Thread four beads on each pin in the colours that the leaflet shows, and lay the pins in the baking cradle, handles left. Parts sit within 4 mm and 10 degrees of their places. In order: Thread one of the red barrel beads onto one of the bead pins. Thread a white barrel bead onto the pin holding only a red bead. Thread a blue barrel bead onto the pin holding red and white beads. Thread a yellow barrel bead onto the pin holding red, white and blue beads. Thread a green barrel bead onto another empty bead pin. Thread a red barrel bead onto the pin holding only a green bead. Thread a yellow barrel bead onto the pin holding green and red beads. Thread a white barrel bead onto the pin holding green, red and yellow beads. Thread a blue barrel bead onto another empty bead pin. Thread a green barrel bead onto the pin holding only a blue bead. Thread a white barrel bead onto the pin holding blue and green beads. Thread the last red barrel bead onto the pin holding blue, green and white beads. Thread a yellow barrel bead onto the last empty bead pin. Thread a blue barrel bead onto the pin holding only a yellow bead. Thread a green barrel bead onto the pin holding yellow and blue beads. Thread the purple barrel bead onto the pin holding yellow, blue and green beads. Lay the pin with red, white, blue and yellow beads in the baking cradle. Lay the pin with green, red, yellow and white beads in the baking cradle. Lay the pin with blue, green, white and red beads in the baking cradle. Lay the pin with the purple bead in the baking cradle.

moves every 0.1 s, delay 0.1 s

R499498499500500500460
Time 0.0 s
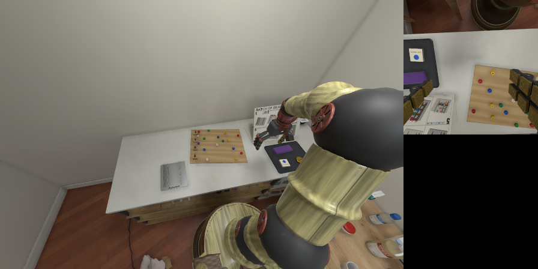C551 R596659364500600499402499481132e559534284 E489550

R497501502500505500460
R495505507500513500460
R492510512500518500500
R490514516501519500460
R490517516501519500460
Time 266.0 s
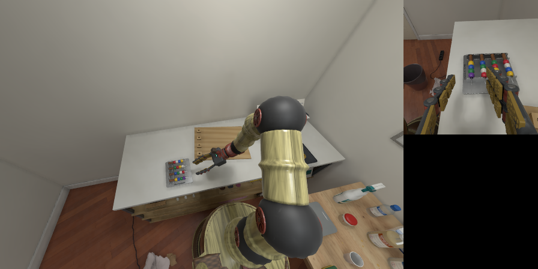C551 R497693345420558483480500598059e550557313 E489551

hold
hold
hold
hold
hold
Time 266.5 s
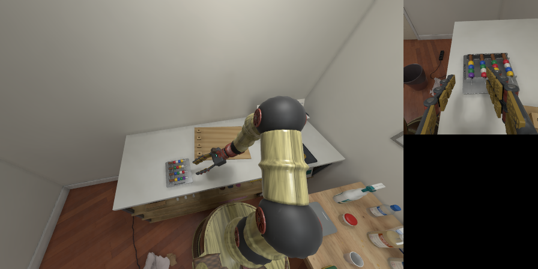C551 R497693345420558483480500598059e550557313 E489551

done
